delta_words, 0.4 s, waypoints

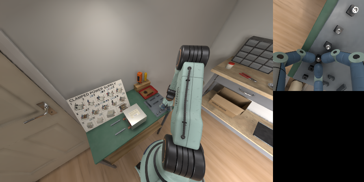R 278 757 479, 0 100 -1, -56 1 83, 14, tips 0 -15 133, 13 7 132, -13 8 132. Base. Camera 769, 0 73 68, 100 0 0

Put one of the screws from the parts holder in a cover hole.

R right 0 close 11t500506499i496498500m505498499
